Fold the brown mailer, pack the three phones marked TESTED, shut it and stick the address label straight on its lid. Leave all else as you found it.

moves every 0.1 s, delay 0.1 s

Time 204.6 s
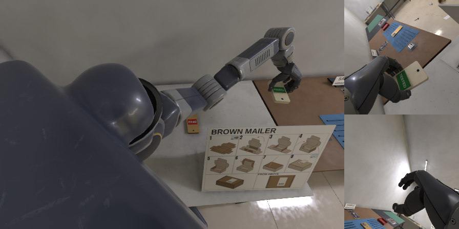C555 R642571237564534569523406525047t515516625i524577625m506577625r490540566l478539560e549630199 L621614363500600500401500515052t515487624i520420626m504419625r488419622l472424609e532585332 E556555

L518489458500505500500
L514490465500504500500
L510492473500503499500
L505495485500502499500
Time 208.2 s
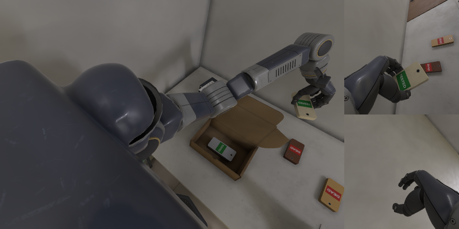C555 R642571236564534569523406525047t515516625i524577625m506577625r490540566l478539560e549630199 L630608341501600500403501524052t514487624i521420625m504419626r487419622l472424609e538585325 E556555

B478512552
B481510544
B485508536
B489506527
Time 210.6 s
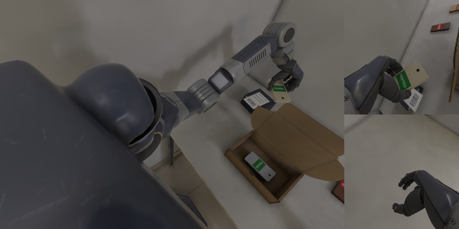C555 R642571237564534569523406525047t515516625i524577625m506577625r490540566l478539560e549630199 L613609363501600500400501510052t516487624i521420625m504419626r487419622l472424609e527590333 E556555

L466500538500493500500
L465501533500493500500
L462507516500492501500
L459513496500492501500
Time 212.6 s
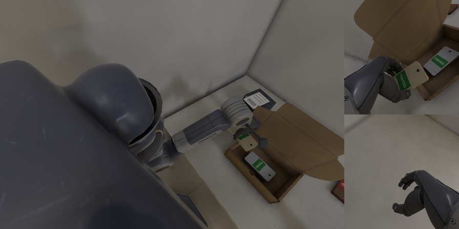C555 R643571237564534569523406525047t515516625i524577625m506577625r490540566l478539560e549630199 L579636320499600500411500455052t515487624i521420625m504419626r487419622l472424609e493628296 E556555

L532504464500493499500
L530504466500493500500
L524503472500494500500
L518502479500496499500e518493505
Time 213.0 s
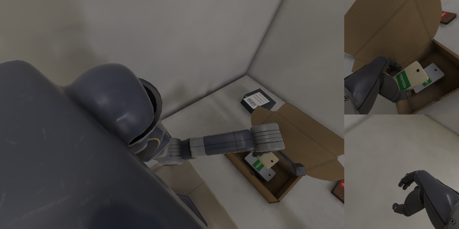C555 R643571237564534569523406525047t515516625i524577625m506577625r490540566l478539560e549630199 L593638305499600500416500446052t515487624i521420625m504419626r487419622l472424609e504626300 E556555

L509501489499498499500
Lt499470493
L498499500
hold
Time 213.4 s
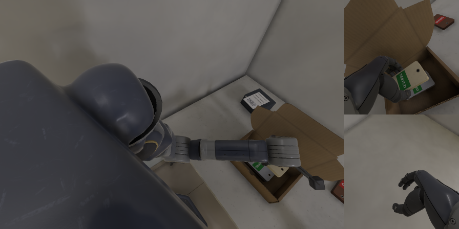C555 R643571237564534569523406525047t515516625i524577625m506577625r490540566l478539560e549630199 L598639299500600500418500443052t515487624i521420625m504419626r487419622l472424609e509624301 E556555

L499499500 E498500
E483501
E455504
E421507
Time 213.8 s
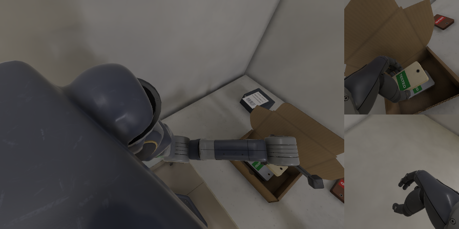C555 R642571239562534570523406525047t515516625i524577625m506577625r490540566l478539560e550630200 L597639300500600500419500441052t514487624i521420625m504419626r487419622l472424609e507624301 E555555

E391510
E372512
E366513
E375512
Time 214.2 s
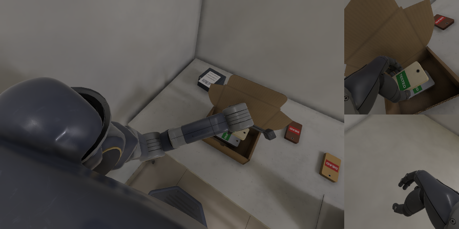C557 R629571294529534589511406532047t515516625i524577625m506577625r490540566l478539560e559629222 L562638332500600500449500414052t514487624i521420625m504419626r487419622l472424609e480623297 E531557

E397509
Lt502470494 E431506
hold
hold
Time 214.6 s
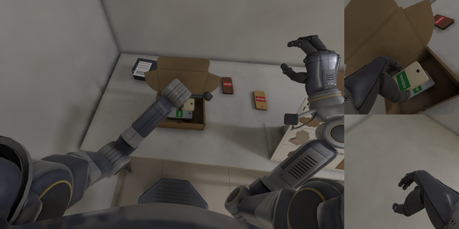C560 R586570346485534593495406534047t515516625i524577625m506577625r490540566l478539560e559628249 L510638349500600500495500400052t514487624i521420625m504419626r487419622l472424609e454622279 E503560

hold
hold
hold
hold
L499501499
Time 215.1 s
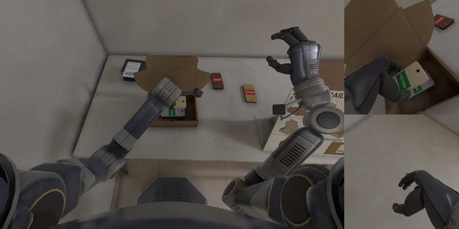C560 R581570350480534592493406533047t515516625i524577625m506577625r490540566l478539560e558628252 L504638349500600500500500400052t514487624i521420625m504419626r487419622l472424609e451622277 E500560

L499512499
L499525499
L500532499
L500531499
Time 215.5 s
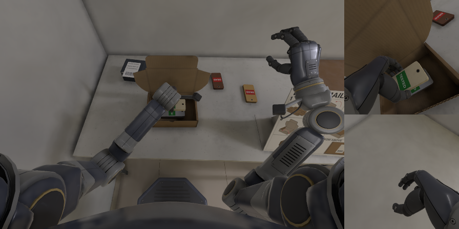C560 R581570350480534592493406533047t515516625i524577625m506577625r490540566l478539560e558628252 L504645349500600500500500400052t514487624i521420625m504419626r487419622l472424609e451623274 E500560

L499526499
L499518499
L500509499
hold
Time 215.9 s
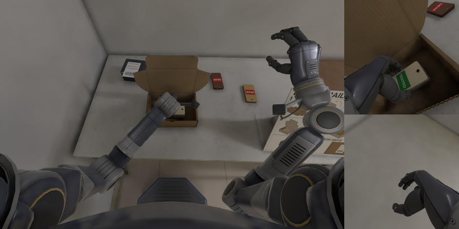C560 R581570350480534592493406533047t515516625i524577625m506577625r490540566l478539560e558628252 L504655349500600500500500400052t514487624i521420625m504419626r487419622l472424609e450625269 E500560

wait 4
L499499500
hold
hold
hold
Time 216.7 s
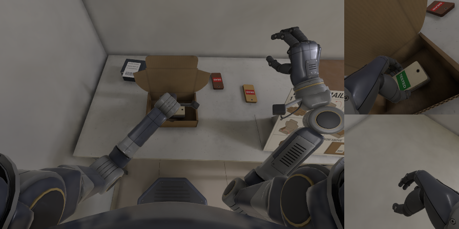C560 R581570350480534592493406533047t515516625i524578625m506577625r490540566l478539560e558628252 L504656349500600500500500400052t514487624i521420625m504419626r487419622l472424609e450625269 E500560

Rt500499500i500502501
Rt500494501i500509502m500505501r500499505l501500501
Rt500484501i498515502m500514502r499501525l502497513
Rt500477499i498522499m499523500r497527550l499510537
Rt500479498i498519497m498523499r497554548l494542546
Rr498563527l492567526
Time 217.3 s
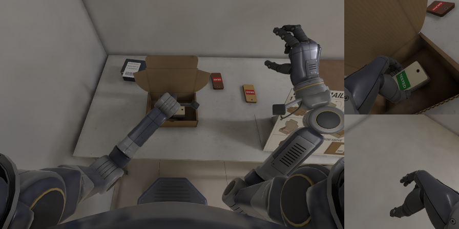C560 R581570350480534592493406533085t515497625i522598626m505596627r488551607l479540587e558628252 L504656349500600500500500400052t514487624i521420625m504419626r487419622l472424609e450625269 E500560

Rr500536507l493550507
Rr501516499l498527494 Lt502470493
Rt500499500r500507499l500508496
R498507499499499500500t500509501i499492501m500492500r500498499l501498501 Lt501484498i500508499m500505499r500502500
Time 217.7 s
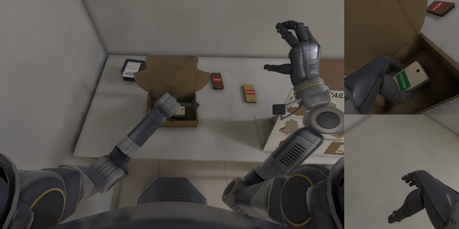C560 R581570350480534592493406533096t515488623i522606624m504606626r488602622l471601604e558628252 L504656349500600500500500400052t515487624i521420625m504419626r487419622l472424609e450625269 E500560

R494520498498497499500t500508502i499498501m500499500r500498499l500499501 Lt499500500i500501500m500501500r500499500
R491532498497496499500t500517503i500495501m500498500r500497500 Lt499502500i500499500m500498500r500498500l500498500
R489540499496495498500t500503500i500495500m500496500r500496500l500498501 Lt499502500i500497500m500497500r500497500l500497500
R488544499496494498500i500497500m500496499 Lt500502500i500496500m500496500r500496500l500495500
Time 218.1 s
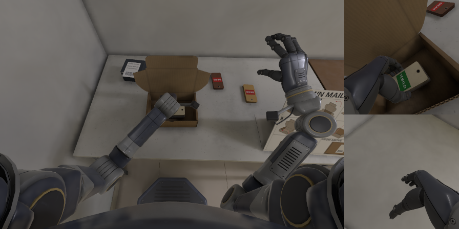C560 R578581350476538590490407536086t515500626i521600626m504603626r488601622l472599605e556628247 L504656349500600500500500400056t514490624i521418625m504418626r487418622l472423609e450625269 E500560

R488545499496493498500i500501499m500496500 Lt500508500i500492500m500493500r500492500l500489500
R488546499495493498500t500497499i500501499m500499500 L499491499t501511500i500489500m500489500r500489500l501486499
R488546499495494498500t500510501i500493500m500495500 L499476499i500492500m500492500r500492500
R488546499495494498500t500501500i500498500m500498500 L499462499502500500500t501504500l500494498
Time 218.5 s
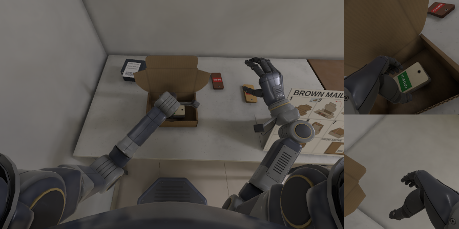C560 R573601349469544584483410541085t515497625i521597626m504598625r488597622l472597606e553628240 L504653349500600500500500400075t515498625i521408626m504408626r487408622l472409609e450625269 E500560

R488545499495494498500t500509501i500497501m500498500 L499453499504501500500
R488544499495494499500t500495499i500502500m500501500 L497452498508502500500t500499500
R489543499496494499500 L495453498514502499500
R490537499496495498500 L493455497517503499500
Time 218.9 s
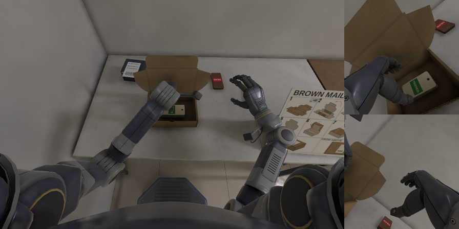C560 R567622349462551578478414546078t515502625i521595626m504596625r488597622l472597606e552628237 L503633349501600510498510401078t515500625i521407625m504407626r487406622l472405607e451624273 E500560

R492529499497496498500 L493456497518504499500e493503492
R495519499498497499500 L492456497518504499500
L492457497518503499500
L492457498518503498500
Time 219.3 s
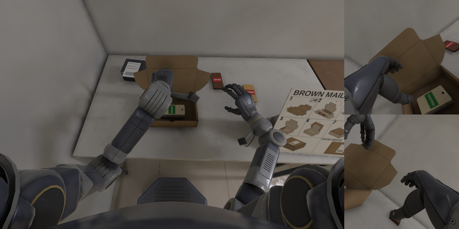C560 R564633349459554574474416547083t515498624i521596626m504596625r488597622l472597606e553628238 L500613350504593536493537407078t515500625i521407625m504406626r487406622l472405607e449625270 E500560

R500499499 L492457498518504498500
L492461498517503499500
L493468498514502499500
L496478498510502499500
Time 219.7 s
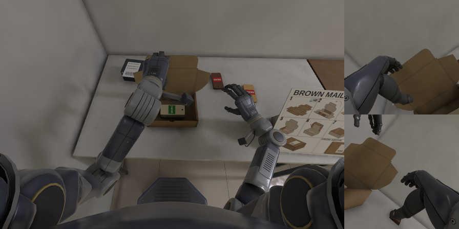C560 R564633349459554573474416547083t515498624i521596626m504596625r488597622l472597606e553628238 L497595350508580559490559420078t515500625i521407625m504406626r487406622l472405607e448626266 E500560

L498490499
hold
hold
L500500499
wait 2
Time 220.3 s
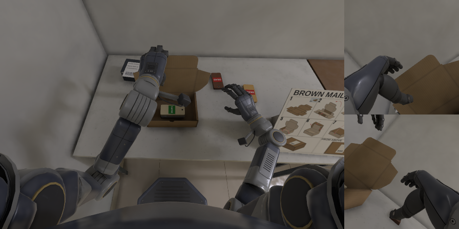C560 R565633349459554573474416548083t515498624i521596626m504596625r488597622l472597606e553628238 L497591350509577564490564424078t515500625i521407625m504406626r487406622l472405607e447626264 E500560

L500500498
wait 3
L502497514498500501500t500492500i500508500m500508500r500507500l501508502
L505495530495500501500t500489500i500512500m500512500r500511500l501511502
L507493541492500501500t500489500i500511500m500512500r500511500l500508501
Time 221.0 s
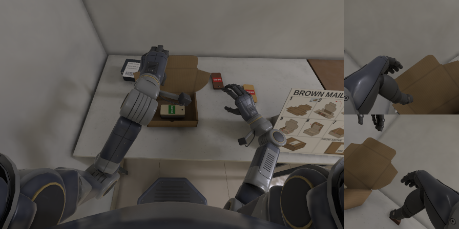C560 R565633349459554573474416547083t515498624i521596626m504596625r488597622l472597606e553628238 L497591352509578563489563423075t515498625i521408626m504408626r487407622l472407608e447625268 E500560

L508496544491500501500t500490500m500505500r500510500l500505500
L509512535492500501500t500497500i500505500m500506500r500505500l500505500e501483530
L510530523492500501500t500498500i500504500r500504500
L507539515492500501500t500501500i500501500m500501500
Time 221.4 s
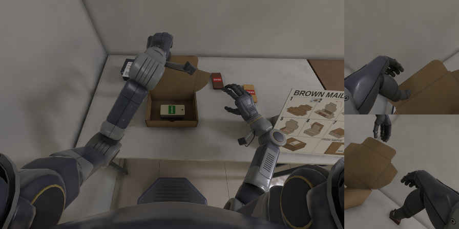C560 R564634349459554573474416548083t515498624i521596626m504596625r488597622l472597606e553628237 L501592369507585552488552416051t515486625i521420626m504419626r487420622l473418609e448617287 E500560

L505539510493500501500t500489498i500505499m500503499
L502532509494500500500t500498500i500501500m500500499
L500523508496500500500t500492499i500506499m500503499
L499516505t500503500i500499500m500499500
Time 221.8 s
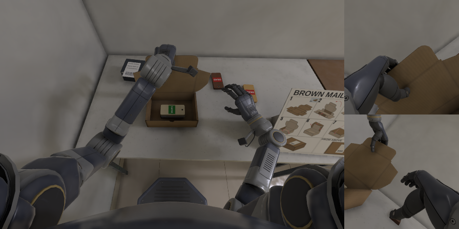C560 R565633349459554573474416548083t515498624i521596626m504596625r488597622l472597606e553628238 L503608375506591542488542410041t515480624i521424625m504423625r487422622l473420609e449617286 E500560

L499511501t500503500
L500505499504500500500i500497501
L500504498507500499500i500498501
L500503498510500498500
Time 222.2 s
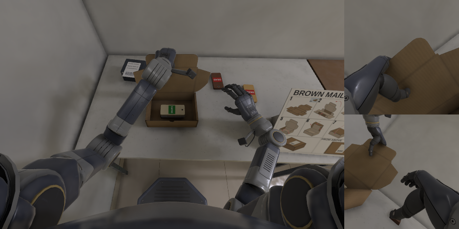C560 R564633349459554573474416547083t515498624i521596626m504596625r488597622l472597606e553628238 L503612377506590543487543411045t515483624i521423625m504423625r487422622l473420609e449618284 E500560

L500503498511500498500
L501503496511500498500
L501503495511499498500t500498500l499500500
L501504494512500497500i500500499
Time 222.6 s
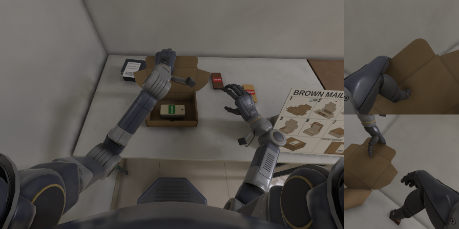C560 R564633349459554573474416547083t515498624i521596626m504596625r488597622l472597606e553628238 L504612377507582556488557418048t515486624i521422626m504423625r487422622l473420609e448622277 E500560

L501504494511500497500t500496500
L500504496507500498500t501494500i500503499m500501500r500506500l501501500
L500505499t502491500i500505500
hold
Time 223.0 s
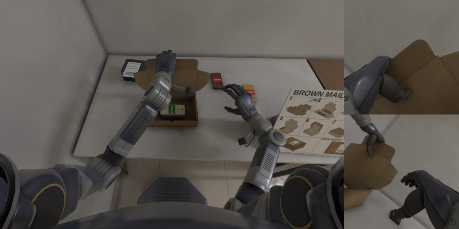C560 R565633349459554573474416547083t515498624i521596626m504596625r488597622l472597606e553628238 L504611375509574567489567427048t514486624i521423625m504423625r487423622l472420609e448625270 E500560

Li500502500m500501500l500501500
hold
Li500499500
L500504500t501495499
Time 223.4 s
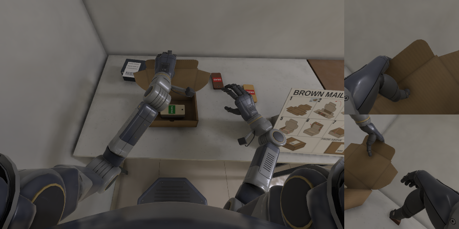C560 R565633349459554573474416547083t515498624i521596626m504596625r488597622l472597606e553628238 L504611375509574567489567427043t514484624i521427625m504424625r487428622l472421609e448625269 E500560

L500507496500499498500t500498500i500501500
L500511491498499499500t500501500i500499500m500499500r500499500l500499500
L500514489497500499500t500503500i500498500m500497500r500497500l500497500
L500517490t500505500i500496500m500496500r500496500l501497500
